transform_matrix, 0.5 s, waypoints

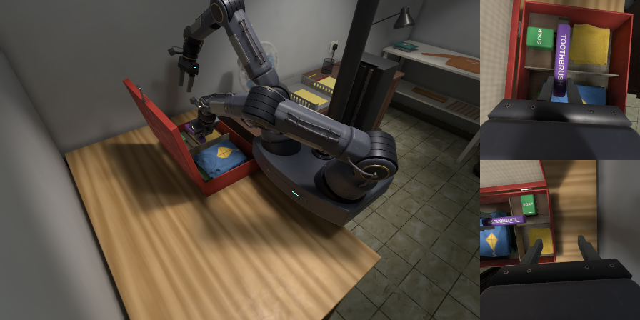R 203 -658 250, 31 0 -95, 1 -100 0, 71. L 270 -419 134, 1 -46 -89, -100 -1 0, 25. Base. Camera 694 411 802, -46 -59 -66, -80 60 2
right matrix: 0.951 0.005 0.309 0.203 0.005 -1.000 0.002 -0.658 0.309 0.000 -0.951 0.250; gripper: 0.071
left matrix: 0.014 -1.000 0.005 0.270 -0.886 -0.015 -0.464 -0.419 0.464 0.001 -0.886 0.134; gripper: 0.025
base: 0.000 0.000 0.000

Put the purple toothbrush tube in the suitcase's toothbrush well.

right matrix: 0.951 0.005 0.308 0.203 0.005 -1.000 0.003 -0.657 0.308 -0.001 -0.951 0.250
left matrix: 0.007 -1.000 0.001 0.271 -0.882 -0.006 -0.471 -0.479 0.471 0.003 -0.882 0.109; gripper: 0.022
